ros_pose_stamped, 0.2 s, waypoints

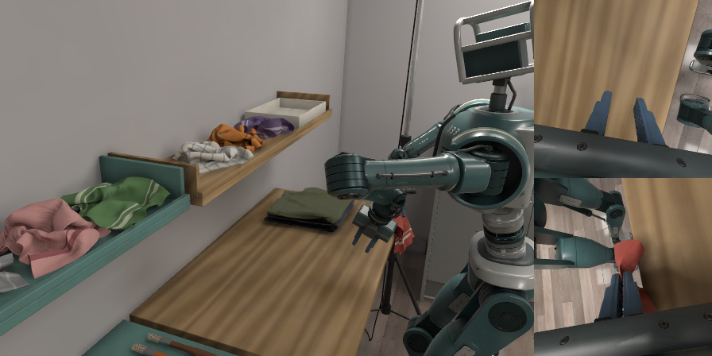R 252 -264 860, -22 51 -83, 97 3 -24, 4. L 323 77 887, 35 -25 -90, -93 1 -37, 31. Base. Camera 119 1266 1509, 37 -87 -33, -92 -40 1
right_pose: {position: {x: 0.2524, y: -0.2635, z: 0.8601}, orientation: {x: -0.688, y: -0.666, z: -0.103, w: 0.270}}
right_gripper: {position: 0.0037}
left_pose: {position: {x: 0.3230, y: 0.0767, z: 0.8867}, orientation: {x: -0.669, y: 0.709, z: -0.219, w: 0.044}}
left_gripper: {position: 0.0313}
base: {forward: 0.0000, left: 0.0000, turn_left: 0.000}

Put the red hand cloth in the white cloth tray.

right_pose: {position: {x: 0.2713, y: -0.2641, z: 0.8540}, orientation: {x: -0.688, y: -0.662, z: -0.111, w: 0.274}}
right_gripper: {position: 0.0000}
base: {forward: 0.0000, left: 0.0003, turn_left: 0.000}
